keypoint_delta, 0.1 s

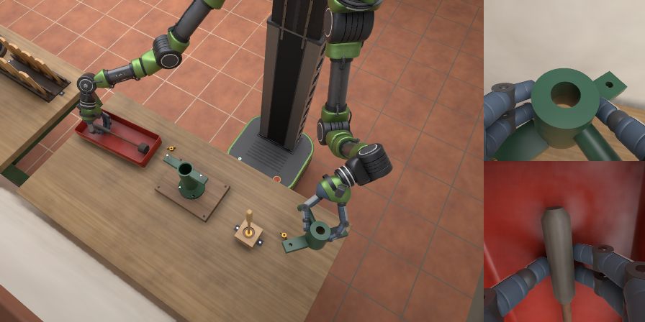R -636 1260 799, 10 99 -5, 46 0 89, 17, tips 0 -20 145, 12 14 146, -12 15 146. L 198 865 225, -35 38 -86, -92 0 38, 48, tips 0 33 144, 12 -32 146, -12 -33 147. Base. Camera 2101, -1 89 45, 100 1 0

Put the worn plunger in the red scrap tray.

R500499501497501492505501506t500495499i500507500m500506500 L500498501513500494486500506t500469490i500525492m500528492 B500500500
